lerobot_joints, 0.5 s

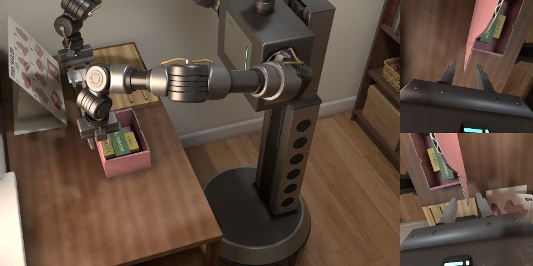R joints 112 16 -119 67 -66 37 -125, 640 -166 994, -3 24 -97, 100 0 -3, 44. L joints 113 15 -122 69 -61 39 -121, 639 155 992, -2 -24 -97, -100 0 3, 44. Torso joints 685. Base. Camera 750 1309 2096, -26 -68 -69, -94 34 2
{"right_j1.pos": 111.5, "right_j2.pos": 16.5, "right_j3.pos": -118.6, "right_j4.pos": 67.2, "right_j5.pos": -65.7, "right_j6.pos": 37.4, "right_j7.pos": -124.9, "right_grip.pos": 40, "left_j1.pos": 113.0, "left_j2.pos": 15.2, "left_j3.pos": -122.2, "left_j4.pos": 68.9, "left_j5.pos": -60.9, "left_j6.pos": 38.9, "left_j7.pos": -120.5, "left_grip.pos": 40, "t1.pos": 685.1, "forward.pos": 0.0, "left.pos": 0.0, "turn_left.pos": 0.0}

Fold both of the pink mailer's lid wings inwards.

{"right_j1.pos": 109.3, "right_j2.pos": 16.6, "right_j3.pos": -118.1, "right_j4.pos": 67.9, "right_j5.pos": -64.0, "right_j6.pos": 35.1, "right_j7.pos": -123.8, "right_grip.pos": 0, "left_j1.pos": 110.7, "left_j2.pos": 15.0, "left_j3.pos": -121.6, "left_j4.pos": 69.4, "left_j5.pos": -59.6, "left_j6.pos": 36.6, "left_j7.pos": -119.2, "left_grip.pos": 0, "t1.pos": 685.2, "forward.pos": 0.2, "left.pos": 0.0, "turn_left.pos": 0.0}
